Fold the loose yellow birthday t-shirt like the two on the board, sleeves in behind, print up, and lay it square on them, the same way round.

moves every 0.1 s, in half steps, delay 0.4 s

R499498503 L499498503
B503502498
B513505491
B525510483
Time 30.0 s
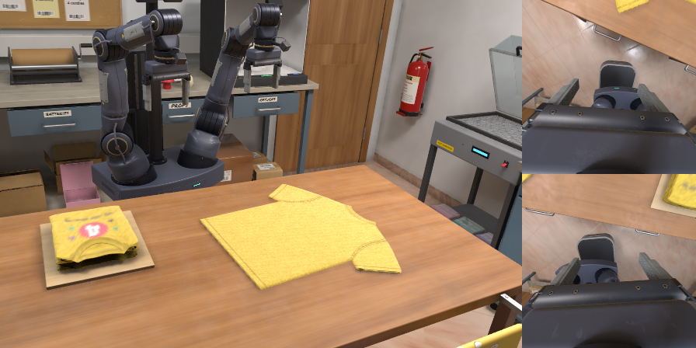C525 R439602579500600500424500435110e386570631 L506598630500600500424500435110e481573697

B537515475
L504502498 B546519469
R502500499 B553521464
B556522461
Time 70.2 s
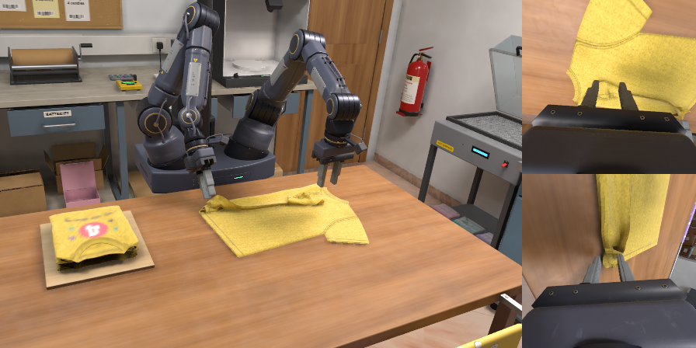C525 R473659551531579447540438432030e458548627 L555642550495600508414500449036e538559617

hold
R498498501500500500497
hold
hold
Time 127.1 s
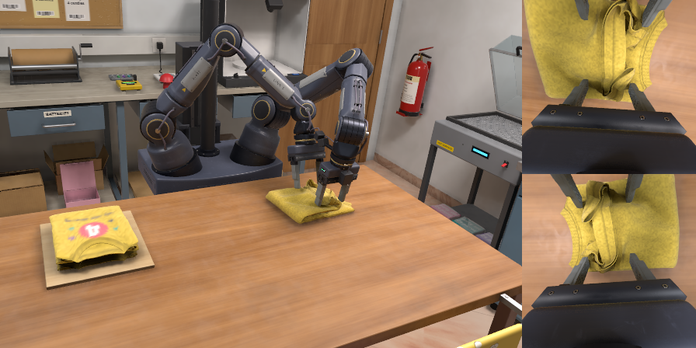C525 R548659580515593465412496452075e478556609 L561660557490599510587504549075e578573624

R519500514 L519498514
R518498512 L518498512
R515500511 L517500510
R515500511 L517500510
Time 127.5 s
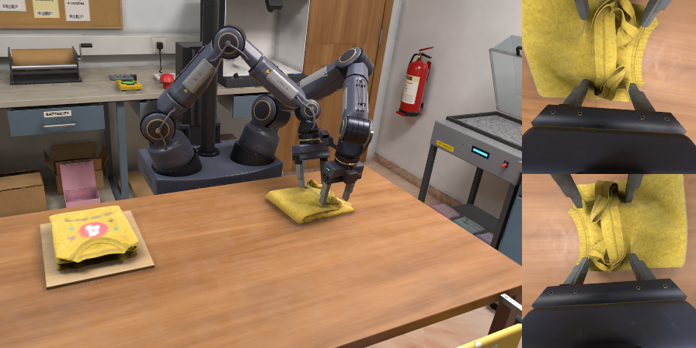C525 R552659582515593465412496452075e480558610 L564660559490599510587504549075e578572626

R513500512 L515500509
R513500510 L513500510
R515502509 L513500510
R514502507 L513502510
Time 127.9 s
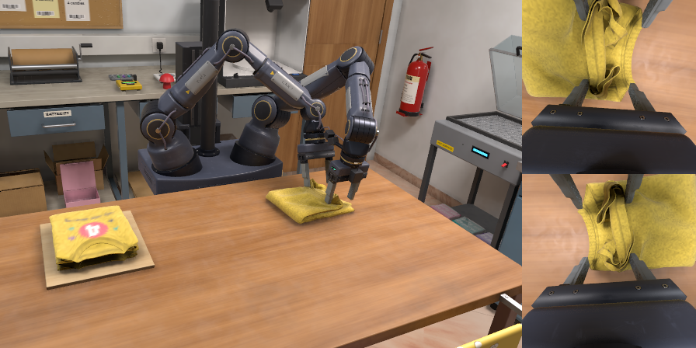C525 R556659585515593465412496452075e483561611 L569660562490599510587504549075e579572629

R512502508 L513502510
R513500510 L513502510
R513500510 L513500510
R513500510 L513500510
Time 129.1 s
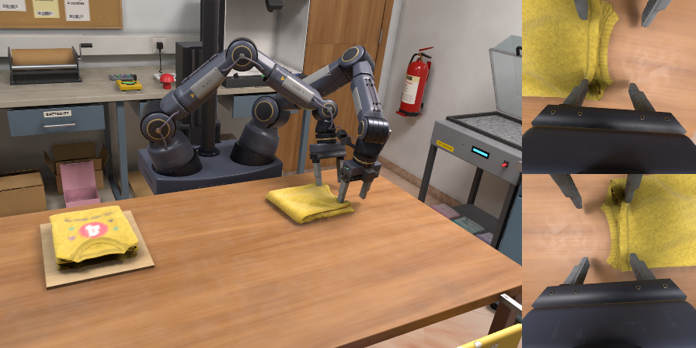C525 R566661591515593465412496452075e489567614 L579662568490599510587504549075e581572634

R504492505 L504492505
R504488505 L504486505
R504482505 L504482505
R503478503 L502478504
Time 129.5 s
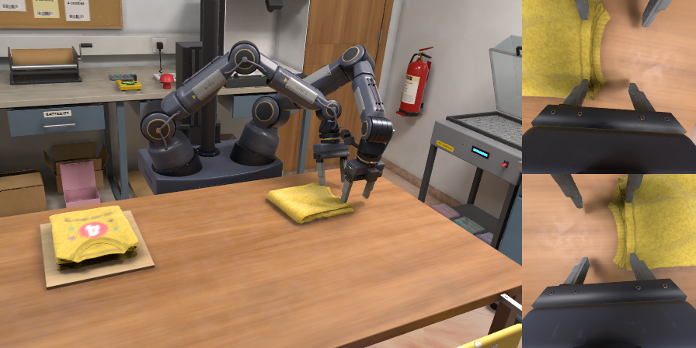C525 R569661592515593465412496452075e491570614 L582662569490599510587504549075e582572635

R503472503 L502474504
R501470502 L502472504
R499470503 L501470502
R499470503 L498470501
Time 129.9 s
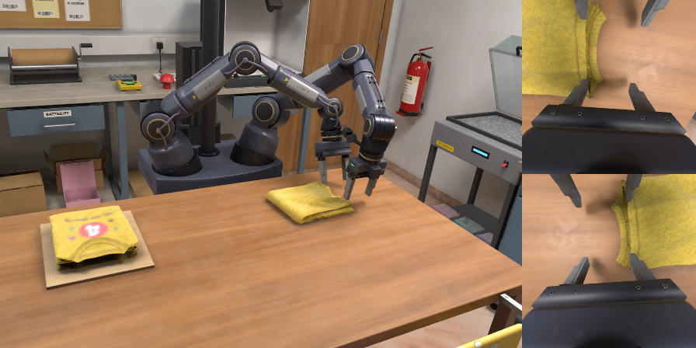C525 R570659593515593465412496452075e491570614 L583659570490599510587504549075e581571636

R498480501 L498478501
hold
R498498501
R498498501
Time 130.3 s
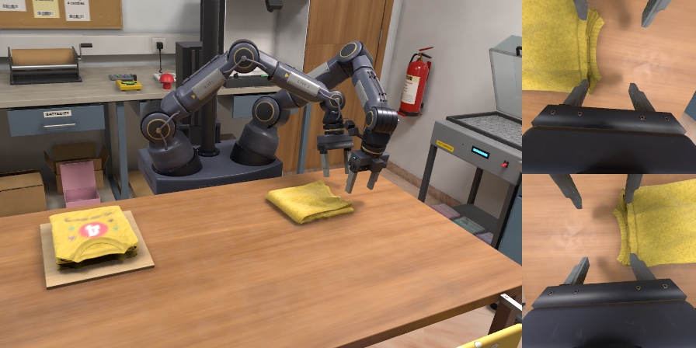C525 R571653594515593465412496452075e490568614 L584654571490599510587504549075e580569638

R496498500500500500497 L496498500499500498497
R487496495502500499500 L487496495501500497500
R478494489504498498496 L477494490500500496500
R468494485506498498500 L470492484500500496500
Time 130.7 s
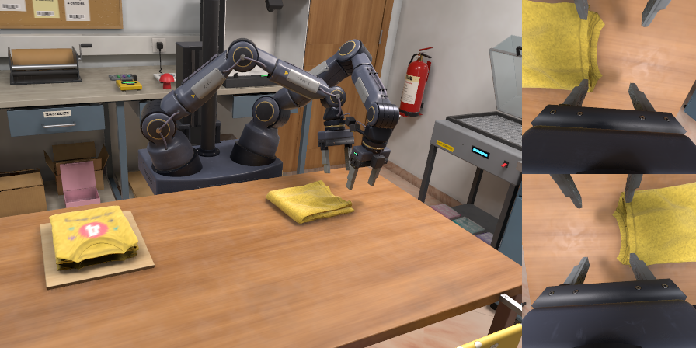C525 R571651594515593465412496452075e489568614 L584651571490599510587504549075e579568638

R462494481507500497497 L464492480500500496494
R459494478507500497500 L459492478501500493500
R455494475507500497497 L455494475501500493497
R450494473508500499500 L453494474501502493500e493504473
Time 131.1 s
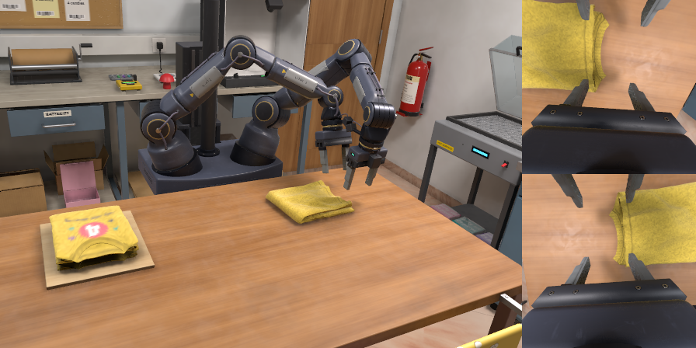C525 R569650592516593467413497451071e488566613 L581651569492599510587502549072e578568637

R446496473510500498496 L449496471501502493496
R446498473510500498500 L447496472501500491500
R446498473509500496497 L446496473501500491497
R443498471507500497500 L444498469500500494500
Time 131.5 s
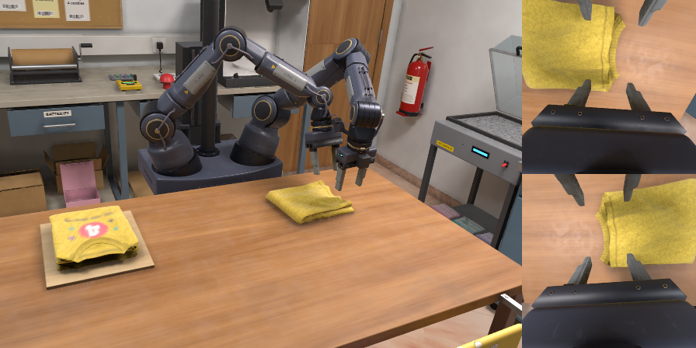C525 R560649587518595473413502451065e481559608 L573650564496599511587498549065e576567632

R440500470506498498497 L444500469500500496497
R442502470 L445502471
R444504469503500501497 L445504471499500498497
R445508471 L445508471
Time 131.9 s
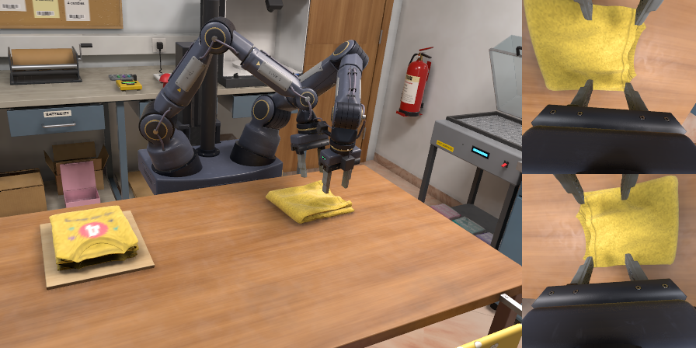C525 R548649581520596479413508451058e471553601 L562649557502599512587492548058e573567625

R447512472500500500497 L447510472500500500497
R451512475 L453512474
R454512478 L456514477
R459512480 L459512480498500501500
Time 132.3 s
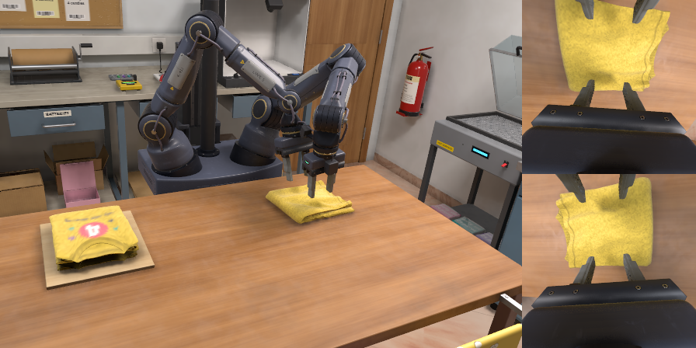C525 R536650574520596482413509451052e462548595 L550650551504599512587490548052e569569616

R462512481500502500497 L464512480498500501497
R467510483 L470510484
R474508489 L476508488
R485504495 L485504495
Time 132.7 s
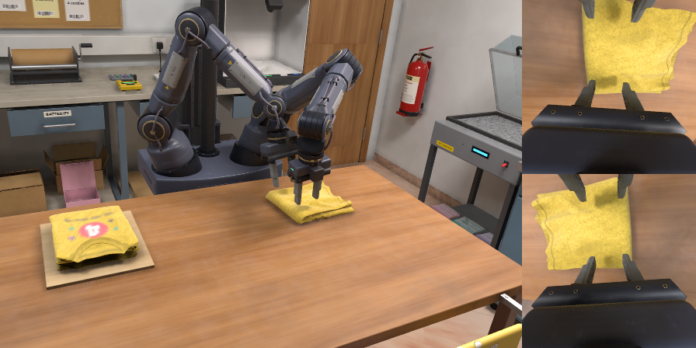C525 R527653568521596482413509451049e456546592 L541653545504599512587490548049e566571608

hold
hold
hold
hold
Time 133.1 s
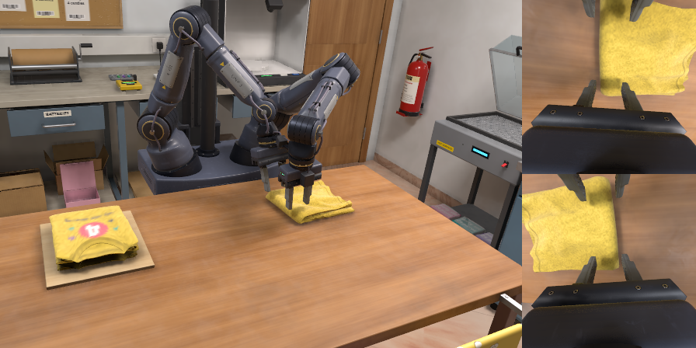C525 R520655565521596482413509452046e453545591 L535656542504599512587491548046e563573603

R498504501 L498502501
R498508501 L500508500
R498512501 L500512500
R498514501498500501500 L500514500
R498516501 L498516501
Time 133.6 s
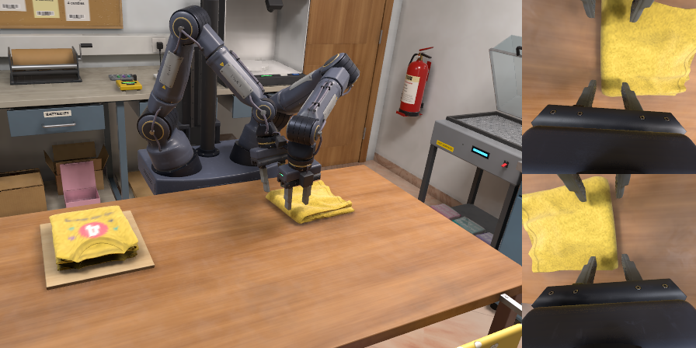C525 R520655565520596482413509452046e453545591 L535656542504599512587491548046e563573603

R499518503 L498518501
R498518501 L500518500
R498516501 L500516500e508514494
R498512501 L500512500
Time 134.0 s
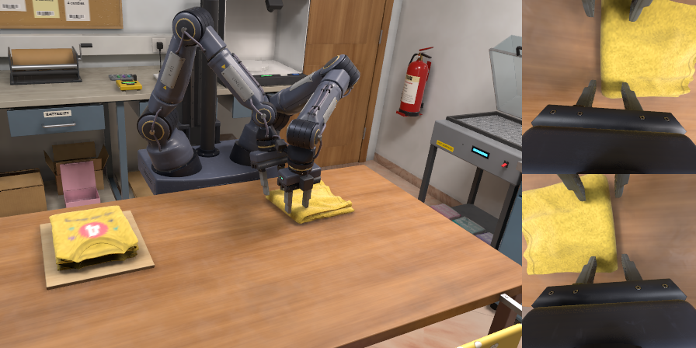C525 R520658565520596481413509452046e455546591 L535658541504599512587491548046e563574602

R499510503 L498508501
L499506503500498500500
R498500501
hold
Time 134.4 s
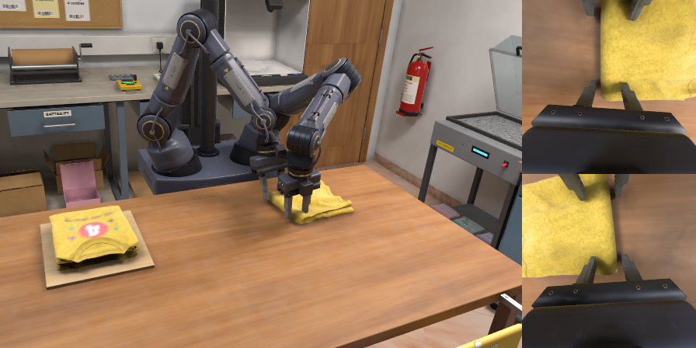C525 R520662565520596481413509451046e458547591 L535662541504599512587491548046e564577601

L498498501
hold
hold
R500500500 L498500501
R500502500 L498504501
